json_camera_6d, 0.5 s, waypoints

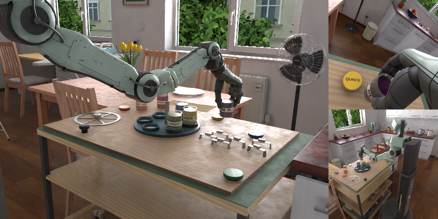R 268 -27 1401, -1 96 27, 88 -13 47, 49, tips 19 21 149, 31 89 150, 8 90 150, -13 49 71. Base. Camera 457, 1 -96 -27
{"arm": {"position": [0.268, -0.027, 1.401], "rotation": [-0.484, -0.244, 0.841, 0.875, -0.127, 0.467], "gripper": 0.049, "thumb": [0.019, 0.021, 0.149], "index": [0.031, 0.089, 0.150], "middle": [0.008, 0.090, 0.150], "ring": [-0.013, 0.049, 0.071]}, "base": [0.000, 0.000, 0.000]}

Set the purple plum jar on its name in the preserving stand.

{"arm": {"position": [0.169, -0.056, 1.465], "rotation": [-0.474, -0.246, 0.845, 0.880, -0.119, 0.459], "gripper": 0.035, "thumb": [0.021, 0.045, 0.145], "index": [0.030, 0.077, 0.148], "middle": [0.008, 0.077, 0.147], "ring": [-0.014, 0.052, 0.067]}, "base": [0.000, 0.000, 0.000]}
